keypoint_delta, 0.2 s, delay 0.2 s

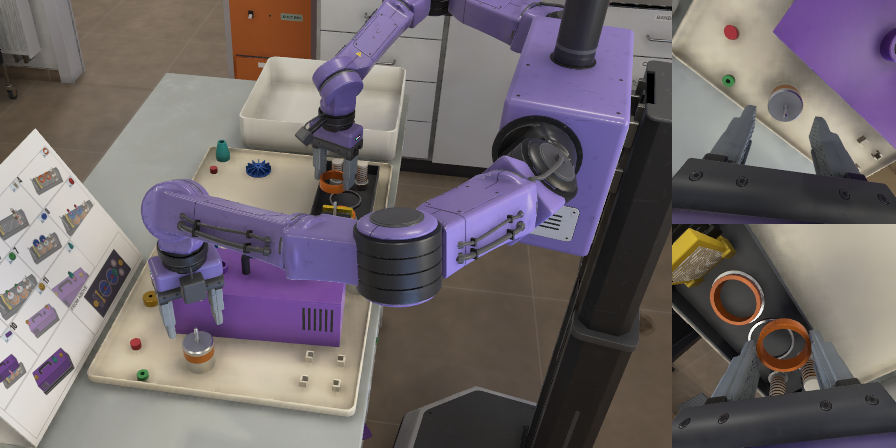R 15 800 1174, -1 100 0, -85 -1 52, 56. L -197 777 751, 0 100 0, 91 0 42, 61. Base. Camera 1742, 1 62 79, 100 -2 0

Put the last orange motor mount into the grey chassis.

R523521500498498502507500497 L500500500 B500500500
